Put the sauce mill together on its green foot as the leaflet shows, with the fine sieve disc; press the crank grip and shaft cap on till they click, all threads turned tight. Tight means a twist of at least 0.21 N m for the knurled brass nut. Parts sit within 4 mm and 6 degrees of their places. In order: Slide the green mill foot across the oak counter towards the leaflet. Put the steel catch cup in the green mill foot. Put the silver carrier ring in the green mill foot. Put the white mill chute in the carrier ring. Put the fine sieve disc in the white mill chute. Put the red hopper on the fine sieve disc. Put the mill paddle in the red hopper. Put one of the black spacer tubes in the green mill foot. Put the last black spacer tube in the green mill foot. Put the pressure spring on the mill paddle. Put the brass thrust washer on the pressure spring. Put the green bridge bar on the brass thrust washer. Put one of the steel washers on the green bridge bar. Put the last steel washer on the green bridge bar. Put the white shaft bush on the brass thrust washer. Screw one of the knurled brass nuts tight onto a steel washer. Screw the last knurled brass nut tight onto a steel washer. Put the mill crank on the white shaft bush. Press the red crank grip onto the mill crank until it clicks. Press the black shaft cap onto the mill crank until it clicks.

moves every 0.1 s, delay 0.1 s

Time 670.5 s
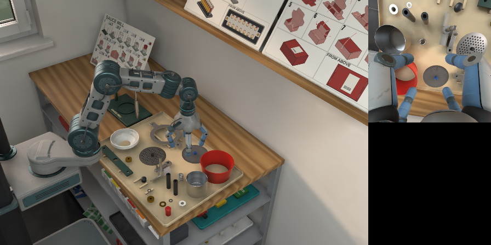C539 R505776560500600500492500600096t500442658i557500658m500557658r443500658e436693553

R516507449500507499500
R515508452499507499500
R513509459499506500500
R508513477500504500500
R503515492
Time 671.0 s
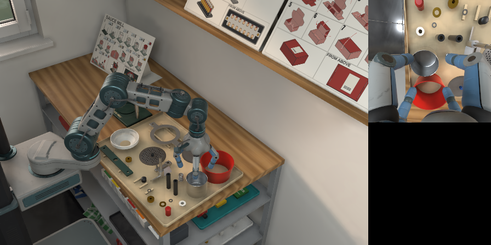C539 R514780534499600500504500600096t500442658i557500658m500557658r443500658e444698541

R500510500
hold
hold
hold
hold
R500508500
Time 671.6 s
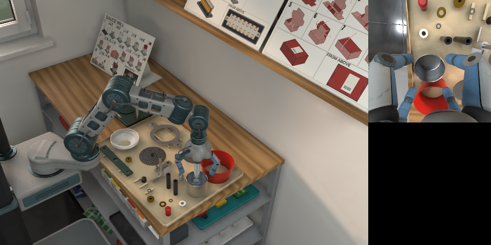C539 R514784532500600500506500600096t500442658i557500658m500557658r443500658e446699540

R500516500499500500500
R500519500
R500518501
R499517500
R499516500
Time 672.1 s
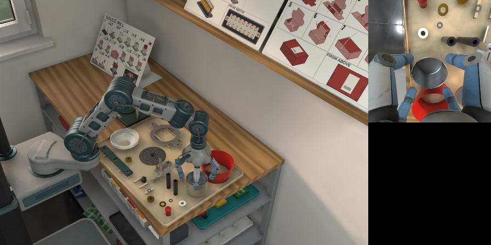C539 R514791532500600500506500600096t500442658i557500658m500557658r443500658e447701540

R500512500
R500508500
R500505500
hold
hold
